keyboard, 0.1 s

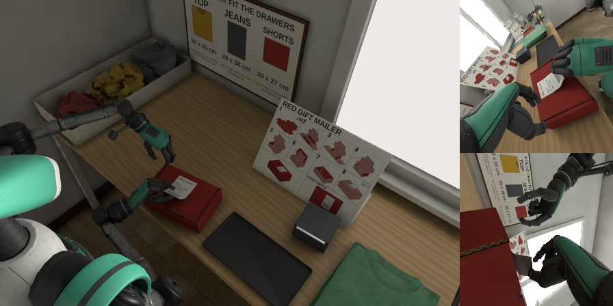R -191 954 652, 93 35 12, 19 -72 66, 6, tips 15 31 124, 16 62 126, 6 43 74, -10 40 66, -21 39 60. L -235 934 778, 4 100 -1, -92 4 40, 40, tips 15 -19 124, 24 -74 125, 6 -74 126, -10 -40 66, -21 -39 60. Base. Camera 1854, 1 76 65, 100 -1 0

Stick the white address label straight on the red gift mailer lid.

-
